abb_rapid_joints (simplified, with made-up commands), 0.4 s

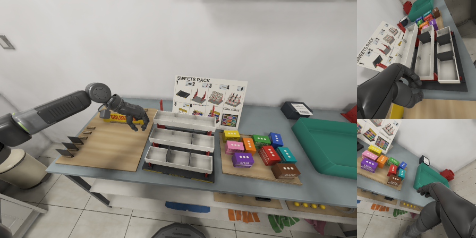R joints 104 138 -70 139 94 -80 19, 166 -478 291, 0 0 -100, 95 -30 0, 96, tips 15 -12 123, 21 106 124, 4 106 125, -13 107 122, -28 104 102. L joints 80 58 -79 97 103 -62 -31, 477 225 173, -4 1 -100, -42 90 3, 15, tips 15 -32 124, 24 -62 125, 6 -62 125, -10 -40 66, -21 -39 60. Torso joints 315. Base. Camera 85 7 612, 73 7 -68, 9 -100 0
T_ROB_R: MoveAbsJ [103.9,137.9,-70.1,139.1,93.6,-80.2,18.7], v10, fine, tool0;
T_ROB_R: g_MoveTo 96.0;
T_ROB_R: Set_thumb [15.0,-12.1,123.1];
T_ROB_R: Set_index [21.1,105.7,124.2];
T_ROB_R: Set_middle [4.0,106.4,125.3];
T_ROB_R: Set_ring [-12.5,106.8,121.6];
T_ROB_R: Set_little [-28.2,104.4,102.2];
T_ROB_L: MoveAbsJ [79.9,58.5,-78.8,96.6,103.4,-61.6,-31.4], v10, fine, tool0;
T_ROB_L: g_MoveTo 14.6;
T_ROB_L: Set_thumb [15.3,-32.3,124.3];
T_ROB_L: Set_index [23.9,-61.8,125.2];
T_ROB_L: Set_middle [6.2,-62.0,124.8];
T_ROB_L: Set_ring [-9.8,-40.2,66.0];
T_ROB_L: Set_little [-21.3,-39.3,59.6];
Set_torso [315.1];
Set_base [0.0,0.0,0.0];

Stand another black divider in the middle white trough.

T_ROB_R: Set_thumb [14.9,-12.0,123.1];
T_ROB_R: Set_index [21.1,105.6,124.3];
T_ROB_R: Set_middle [3.9,106.3,125.3];
T_ROB_R: Set_ring [-12.6,106.7,121.6];
T_ROB_R: Set_little [-28.2,104.3,102.2];
T_ROB_L: MoveAbsJ [75.5,70.3,-77.1,95.8,101.3,-56.4,-27.8], v300, fine, tool0;
T_ROB_L: Set_thumb [15.4,-32.1,124.4];
T_ROB_L: Set_index [24.0,-61.9,125.2];
T_ROB_L: Set_middle [6.2,-61.6,124.4];
T_ROB_L: Set_ring [-10.7,-40.2,66.1];
T_ROB_L: Set_little [-21.0,-39.3,59.9];
Set_base [0.0,-0.1,0.0];
